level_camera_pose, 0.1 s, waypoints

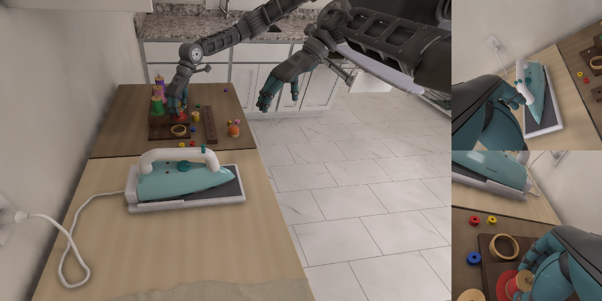R -159 508 781, -2 100 -2, -51 -2 -86, 25, tips 15 26 124, 24 66 125, 6 67 125, -10 43 56. L 166 313 554, 0 100 0, 91 0 41, 96, tips 15 12 123, 21 -106 124, 4 -106 125, -13 -107 122. Base. Camera 567, 4 68 73, 100 -6 0
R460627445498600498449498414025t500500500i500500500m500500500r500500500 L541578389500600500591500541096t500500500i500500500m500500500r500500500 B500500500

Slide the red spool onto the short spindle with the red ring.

R460627445499600499449498414009t501507499i499496499m500496499r500499501 L541578389500600500591500542096
